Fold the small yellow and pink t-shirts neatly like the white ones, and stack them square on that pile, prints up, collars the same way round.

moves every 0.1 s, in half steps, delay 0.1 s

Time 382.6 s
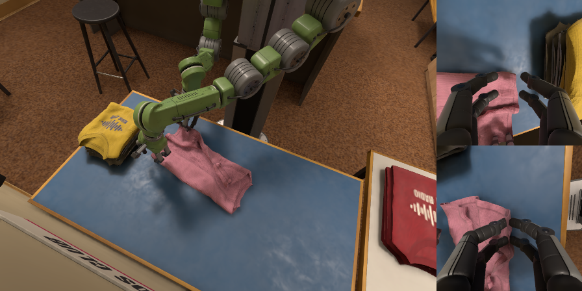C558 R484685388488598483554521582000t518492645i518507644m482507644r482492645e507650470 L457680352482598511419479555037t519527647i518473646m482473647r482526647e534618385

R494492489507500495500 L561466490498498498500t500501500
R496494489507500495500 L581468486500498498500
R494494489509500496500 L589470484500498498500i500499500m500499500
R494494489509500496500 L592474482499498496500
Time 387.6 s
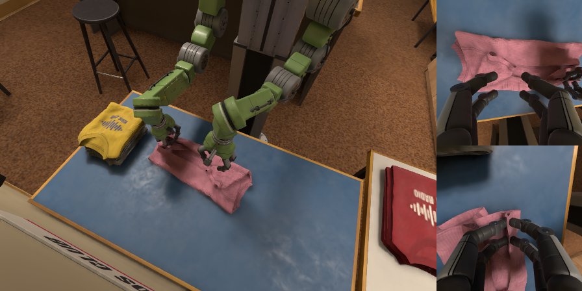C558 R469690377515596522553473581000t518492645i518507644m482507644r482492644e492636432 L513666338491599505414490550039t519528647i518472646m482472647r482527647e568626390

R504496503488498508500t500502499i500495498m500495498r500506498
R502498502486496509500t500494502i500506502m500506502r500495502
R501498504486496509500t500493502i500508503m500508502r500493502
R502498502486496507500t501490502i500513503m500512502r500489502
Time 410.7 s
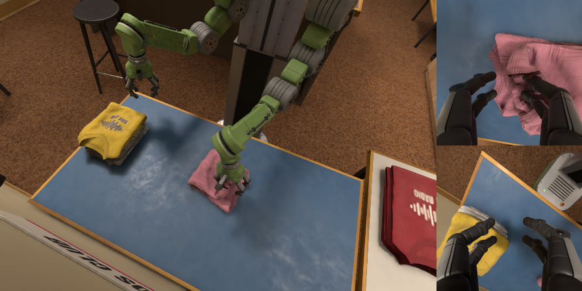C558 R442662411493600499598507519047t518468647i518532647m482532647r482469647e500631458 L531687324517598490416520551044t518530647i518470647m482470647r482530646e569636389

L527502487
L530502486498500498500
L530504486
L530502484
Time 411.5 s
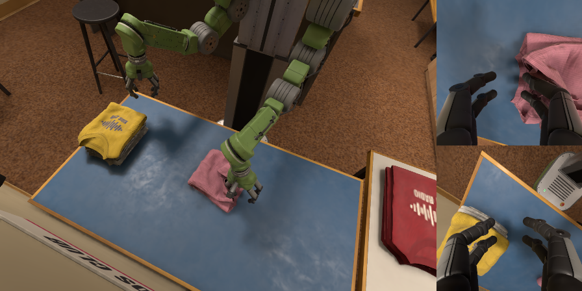C558 R442662411493600499598507519047t518468647i518532647m482532647r482469647e500631458 L542689317523596486418527550044t518530647i518470647m482470647r482530646e572637388

L522486490500500502500
L520468490501500504500
L520452492503500507500
L520444490505500507500
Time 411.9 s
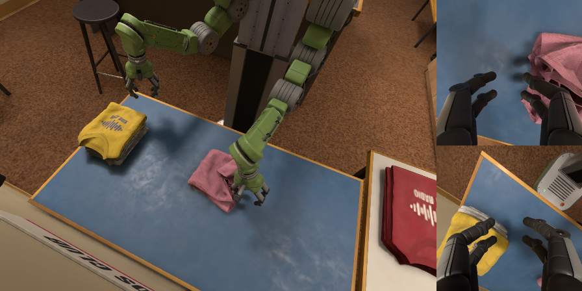C558 R442662411493600499598507519047t518468647i518532647m482532647r482469647e500631458 L546686314521597487417525550044t518530647i518470647m482470647r482530646e574636387

L520444492505498505500
L526448495504490509500
L531456500505482513500
L539460508507478514500
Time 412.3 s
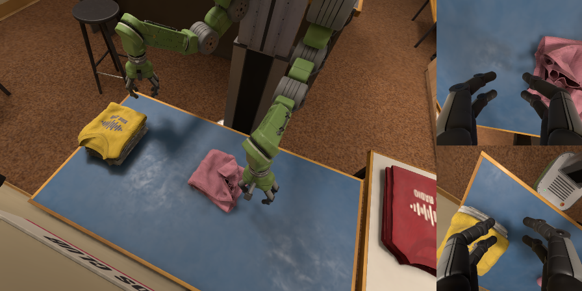C558 R442662411493600499598507519047t518468647i518532647m482532647r482469647e500631458 L551674312516598490415519548044t518530647i518470647m482470647r482530646e576631385

L546460516507478514500
L550462523507476514500
L553466528507478514500
L546472526506482511500
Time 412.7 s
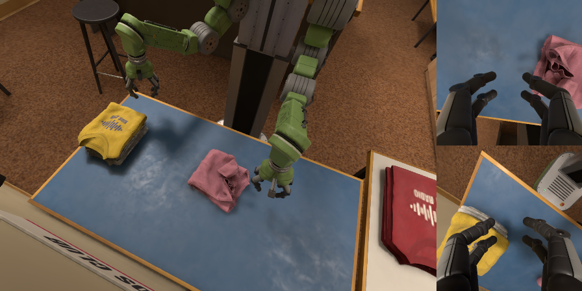C558 R442662411493600499598507519047t518468647i518532647m482532647r482469647e500631458 L559666315506600496406507534044t518530647i518470647m482470647r482530646e582627386

L535480520504486509500
L520490510
hold
hold
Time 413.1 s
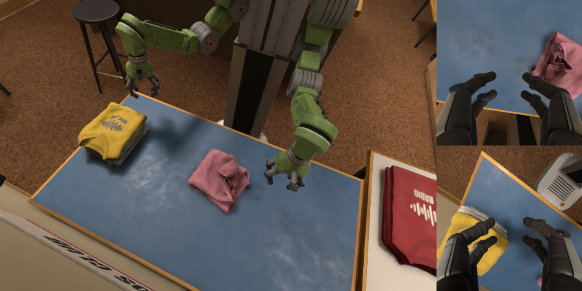C558 R442662411493600499598507519047t518468647i518532647m482532647r482469647e500631458 L567662319499600499403500525044t518530647i518470647m482470647r482530646e587625389

hold
L492500507500498498500t500502500i500499500m500499500r500502500
L483498511500496498500t500503500i500498500m500497500r500503500
L473498513499494496500t500504500i500496500m500496500r500504500e489494506
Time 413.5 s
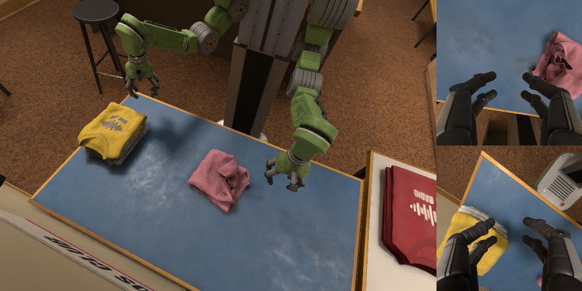C558 R442662411493600499598507519047t518468647i518532647m482532647r482469647e500631458 L566662319500600500403500524044t518530647i518470647m482470647r482530646e586625389

Re500502500 L464500515499494496500t500502500i500497500m500497500r500502500e486488507
L462502516499492496500t500505500i500494500m500495500r500505500
L462502516499492496500t500502500i500497500m500497500r500503500
L462502516499492496500t500506500i500494500m500494500r500507500
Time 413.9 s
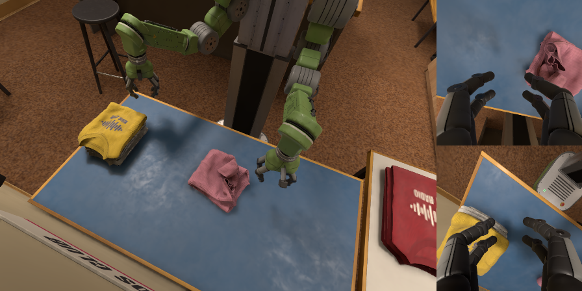C558 R442662411493600499598507519047t518468647i518532647m482532647r482469647e500631458 L559662322503600500402503519052t518534647i518466647m482466647r482534646e584624391

L461502518499494494500t500502500i500498500m500498500r500503500
L461504518501494496500t500507500i500493500m500493500r500507500
L463504519501492496500t500502500i500498500m500497500r500502500
L463504519499492496500t500507500i500493500m500493500r500507500
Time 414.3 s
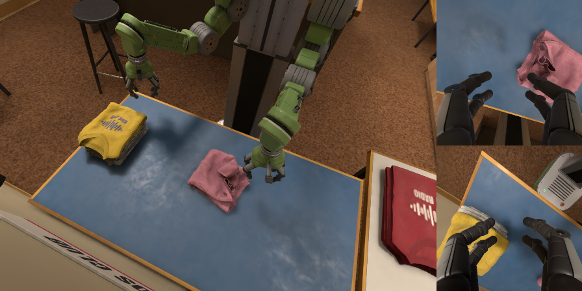C558 R442662411493600499598507519047t518468647i518532647m482532647r482469647e500631458 L551663326507600499401507514061t518539647i518461647m482461647r482539646e580624391

L464504517499492496500t500502500i500497500m500498500r500502500
L463506519499492496500t500507500i500492500m500493500r500507500
L463506519499492496500t500502500i500497500m500497500r500502500
L463506519499492496500t500507500i500493500m500492500r500507500
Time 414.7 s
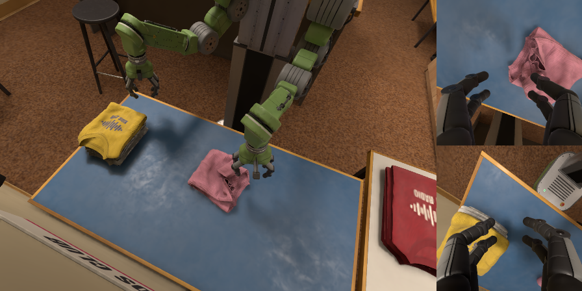C558 R442662411493600499598507519047t518468647i518532647m482532647r482469647e500631458 L543664329511599500401511508073t518544647i518455647m482456647r482544647e576624392

L463508519499492496500t500502500i500498500m500497500r500503500
L461514520501494494500t500507500i500493500m500493500r500507500
L456518523501494494500t500502500i500498500m500498500r500503500
L456524523499492496500t500506500i500494500m500494500r500506500
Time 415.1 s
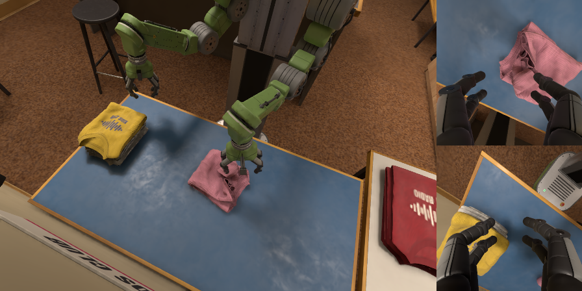C558 R442662411493600499598507519047t518468647i518532647m482532647r482469647e500631458 L535667333515599500401515503084t518550647i518450647m482450647r482550647e571624391

L458530524499492496500t500501500i500499500m500499500r500502500
L467534520499492494500t500505500i500494500m500494500r500506500
L477534513499494496500m500496500r500504500
L491536506500496498500
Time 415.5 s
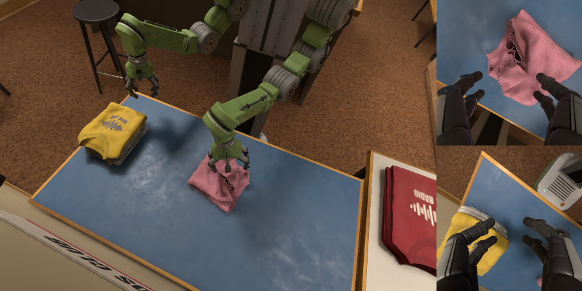C558 R442662411493600499598507519047t518468647i518532647m482532647r482469647e500631458 L526673338520598501402520497092t518554647i518446647m482446647r482555647e566627391

L500536502
L504538501
L505538503
L505532503
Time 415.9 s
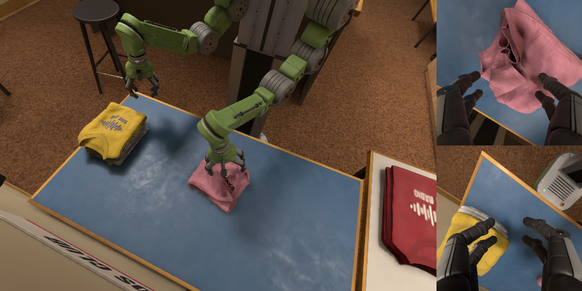C558 R442662411493600499598507519047t518468647i518532647m482532647r482469647e500631458 L524681338521598502402522495099t518557647i518442647m482442647r482558647e565632391

L506526501
L508516502
L510508502
hold
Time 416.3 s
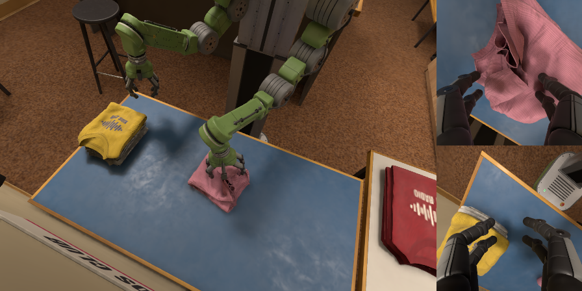C558 R442662411493600499598507519047t518468647i518532647m482532647r482469647e500631458 L525687338521598502402521495099t518557647i518442647m482442647r482558647e566636392

hold
hold
L504498501
L512498502
L522498503
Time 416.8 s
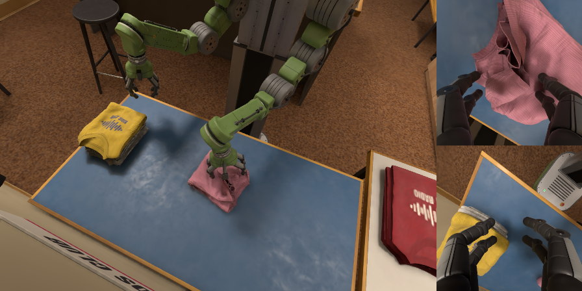C558 R442662411493600499598507519047t518468647i518532647m482532647r482469647e500631458 L526687338521598501402521495099t518557647i518442647m482442647r482558647e566636392

L532500505
L536500503
L536500503
L536500503
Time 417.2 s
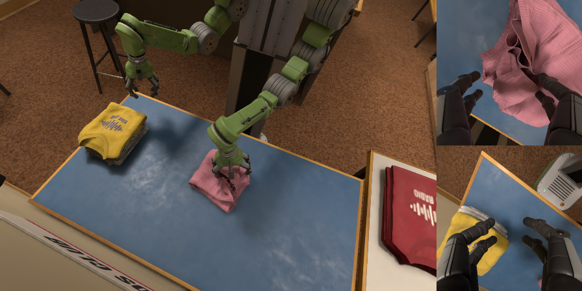C558 R442662411493600499598507519047t518468647i518532647m482532647r482469647e500631458 L531687339521598501402521495099t518558647i518442647m482442647r482558647e570637394

L534498503
L532498503
L528498502
L528498504
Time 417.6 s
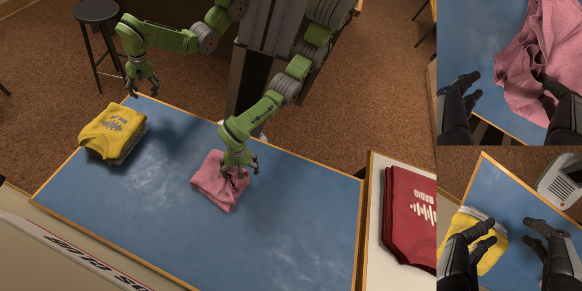C558 R442662411493600499598507519047t518468647i518532647m482532647r482469647e500631458 L538687339521598501402521495099t518558647i518442647m482442647r482558647e574638397

L530496504
L530496502
L528498502
L530498502
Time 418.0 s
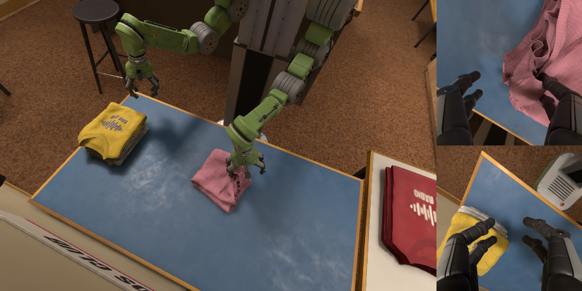C558 R442662411493600499598507519047t518468647i518532647m482532647r482469647e500631458 L544687340521598501402521495099t518558647i518442647m482442647r482558647e578638399

L530498502
L530500504
L530500502
L530500502
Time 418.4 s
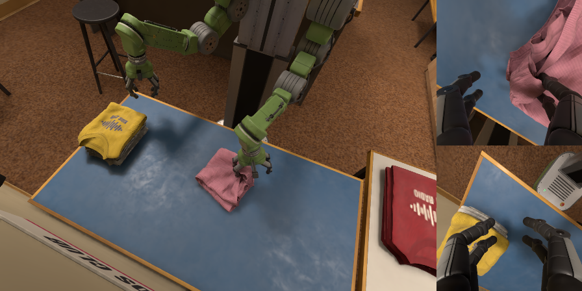C558 R442662411493600499598507519047t518468647i518532647m482532647r482469647e500631458 L550687340521598501402521495099t518558647i518442647m482442647r482558647e581639401

L532500503
L532500503
L530500502
L528500504
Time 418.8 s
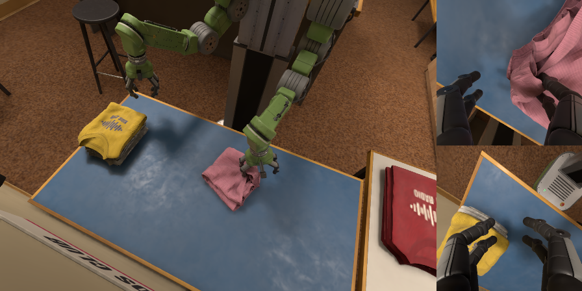C558 R442662411493600499598507519047t518468647i518532647m482532647r482469647e500631458 L557687340521598501402521496099t518558647i518442647m482442647r482558647e584639404

L526500503
L522496503
L520486502
L518472502
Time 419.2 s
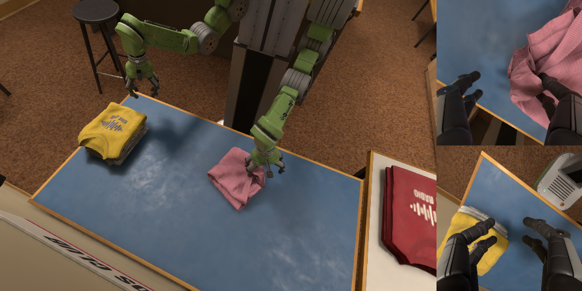C558 R442662411493600499598507519047t518468647i518532647m482532647r482469647e500631458 L562687341521598502402521495099t518558647i518442647m482442647r482558647e586639406

L516460501
L514454501
L510460502
L508468502
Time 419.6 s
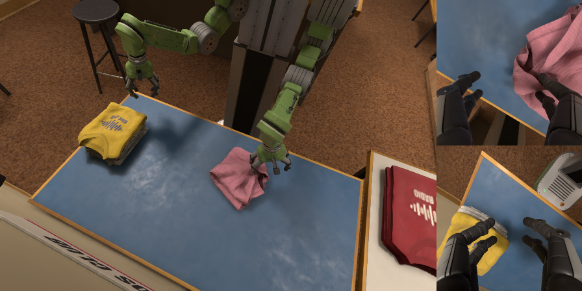C558 R442662411493600499598507519047t518468647i518532647m482532647r482469647e500631458 L565679341521598501402521495099t518558647i518442647m482442647r482558647e587635406

L504482501
L502494502
hold
hold
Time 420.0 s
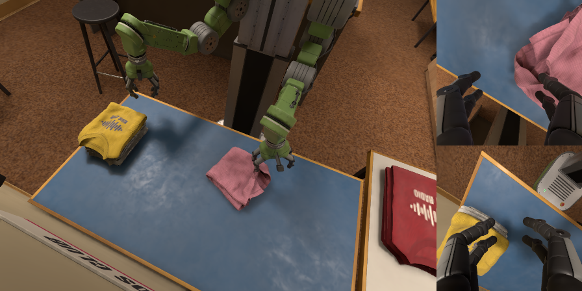C558 R442662411493600499598507519047t518468647i518532647m482532647r482469647e500631458 L566675341521598501402521495099t518558647i518442647m482442647r482558647e587632406

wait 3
L508498500500500502500
L518498500499500504500
L531496498499498506500
L537492498499498506500
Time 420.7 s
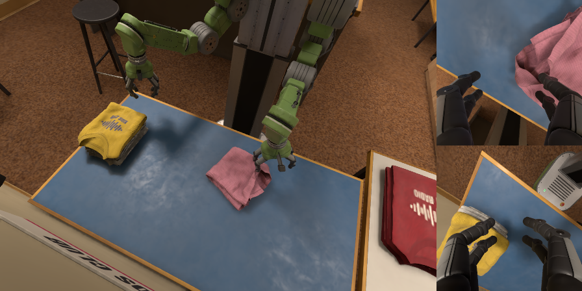C558 R442662411493600499598507519047t518468647i518532647m482532647r482469647e500631458 L567675340520598501402520495099t518558647i518442647m482442647r482558647e588632407

L544488495499498506500
L547486491498498508500
L549484490498492508500
L552482488498486510500
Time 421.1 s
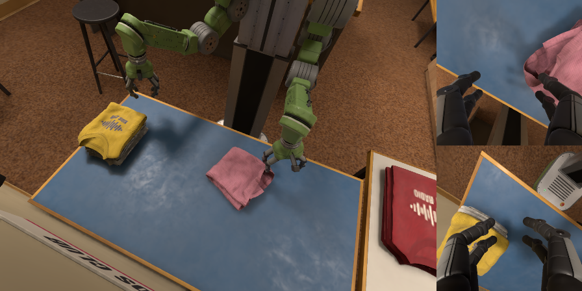C558 R442662411493600499598507519047t518468647i518532647m482532647r482469647e500631458 L576673339515599501401515494099t518558647i518442647m482442647r482558647e591632409

L556478487498484512500
L559472484498482512500
L561468482498482512500
L563464481498482512500
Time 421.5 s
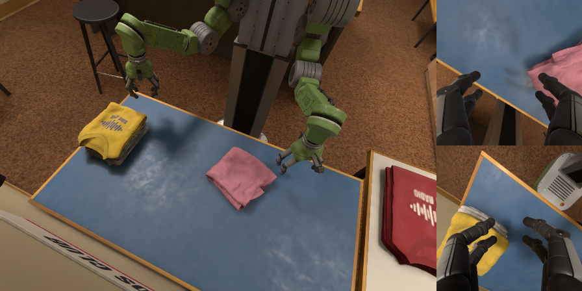C558 R442662411493600499598507519047t518468647i518532647m482532647r482469647e500631458 L587668336506600500402506482099t518558647i518442647m482442647r482558647e594630408

L568460478498482512500
L566458477498482512500
L557464479496486509500
L542474484497490505500
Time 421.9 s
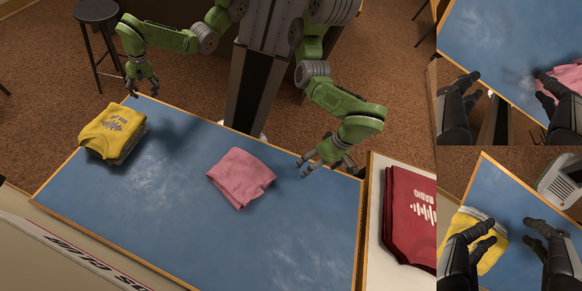C558 R442662411493600499598507519047t518468647i518532647m482532647r482469647e500631458 L601660331497600499405496469099t518558647i518442647m482442647r482558647e597625403

L522484492499494504500
hold
hold
hold
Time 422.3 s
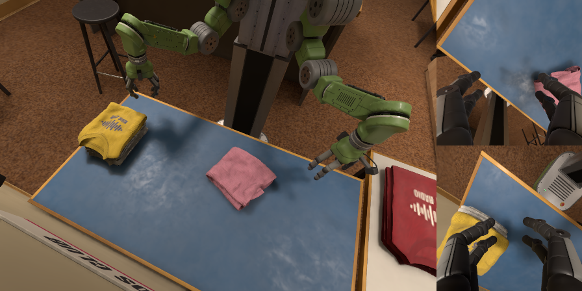C558 R442662411493600499598507519047t518468647i518532647m482532647r482469647e500631458 L606657328493600498407493465099t518558647i518442647m482442647r482558647e599622401

L502500502
R506500493 L502500502
R511504476496500497500
R519508457495500497500
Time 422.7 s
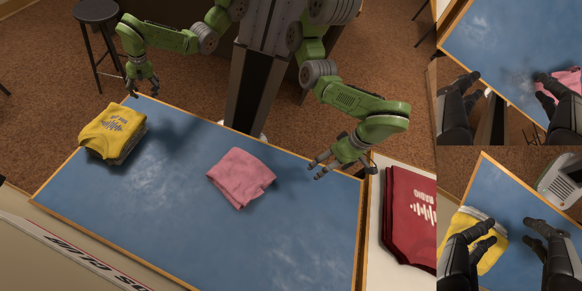C558 R442662410493600499598507519047t518468647i518532647m482532647r482469647e500631458 L606657328493600498407493465099t518558647i518442647m482442647r482558647e599622401

R527510438493500496500
R536512428491500496500
R540514427489500496500
R545514432489500496500
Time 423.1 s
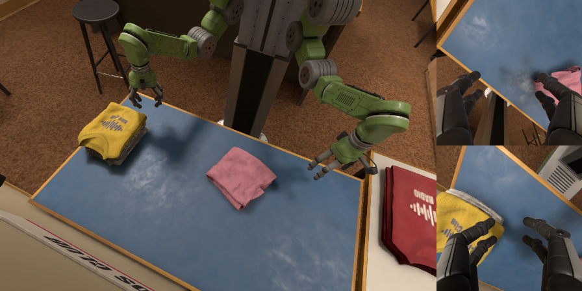C558 R448664398495600494598506519047t518468647i518532647m482532647r482469647e497634454 L606657328493600498407493465099t518558647i518442647m482442647r482558647e599623401

R550512439491500496500
R556512448491504494500
R561514454494510491500
R566514457496516489500
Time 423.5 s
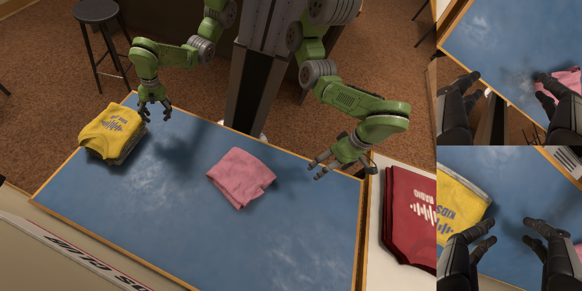C558 R458668384498599488598504517047t518468647i518532647m482532647r482469647e497640449 L606657328493600498407493465099t518558647i518442647m482442647r482558647e599622401

R570514458499520487500
R572514458499522485500
R574514458499524485500
R574514458501524486500
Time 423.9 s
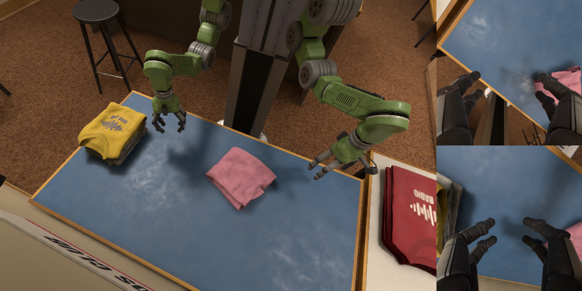C558 R473671374505599487600495503047t518468647i518532647m482532647r482469647e498644445 L606657328493600498407493465099t518558647i518442647m482442647r482558647e599622401

R574514460501524484500
R569514461501524484500
R567514465499524485500
R564514468501524488500
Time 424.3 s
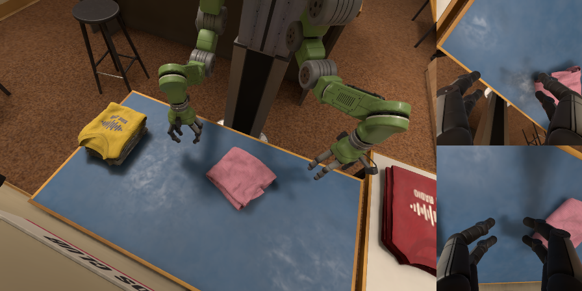C558 R489674365513598487598485485047t518468647i518532647m482532647r482469647e499648440 L606657328493600498407493465099t518558647i518442647m482442647r482558647e599622401

R559514472502526490500
R557514473502528492500
R554514477502528492500
R553514481504528493500
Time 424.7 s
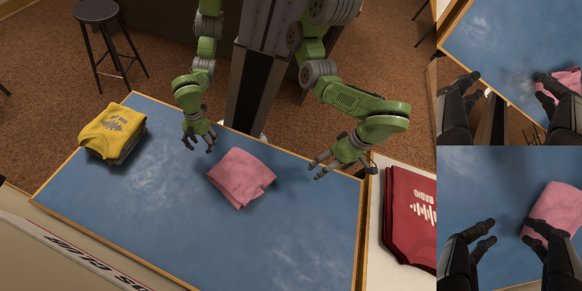C558 R502678358517597485592479467047t518468647i518532647m482532647r482469647e502652435 L606657328493600498407493465099t518558647i518442647m482442647r482558647e599622401

R553512482503530495500
R550512484503530495500
R548514488503530495500
R539512490503526495500
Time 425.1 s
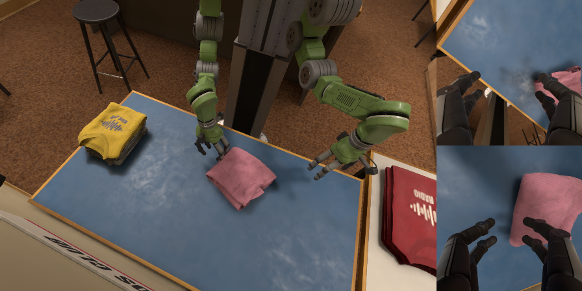C558 R514681354517597484582477447047t518468647i518532647m482532647r482469647e505653433 L607657328493600498407493465099t518558647i518442647m482442647r482558647e599622401

R530508494503520495500
R519504498503514496500
hold
hold
